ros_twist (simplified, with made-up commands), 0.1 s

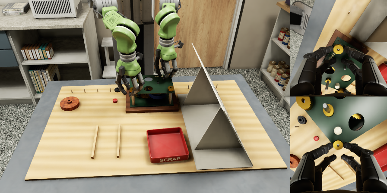R 617 -76 119, 0 0 -100, 64 77 0, 24, tips 19 -21 146, 18 19 146, -18 14 146, -18 -14 147. L 516 91 118, -1 0 -100, 91 42 -1, 24, tips 18 20 147, 18 -21 147, -18 -14 146, -18 14 146. Base. Camera 1405 -113 698, -78 10 -61, 14 99 -2

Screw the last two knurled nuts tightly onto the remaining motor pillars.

right_twist: {linear: {x: -0.014, y: -0.013, z: 0.001}, angular: {x: 0.00, y: 0.01, z: -1.01}}
right_gripper: {position: 0.005}
right_thumb: {thumb_x: 0.002, thumb_y: 0.092, thumb_z: -0.043}
right_index: {index_x: 0.000, index_y: -0.125, index_z: -0.069}
right_middle: {middle_x: 0.000, middle_y: -0.128, middle_z: -0.066}
right_ring: {ring_x: 0.000, ring_y: 0.124, ring_z: -0.071}
left_twist: {linear: {x: -0.019, y: -0.004, z: 0.001}, angular: {x: 0.01, y: -0.03, z: -1.01}}
left_gripper: {position: 0.005}
left_thumb: {thumb_x: 0.000, thumb_y: -0.090, thumb_z: -0.042}
left_index: {index_x: 0.000, index_y: 0.126, index_z: -0.068}
left_middle: {middle_x: 0.000, middle_y: 0.124, middle_z: -0.066}
left_ring: {ring_x: 0.000, ring_y: -0.123, ring_z: -0.067}
cmd_vel: {linear: {x: 0.000, y: 0.000}, angular: {z: 0.00}}
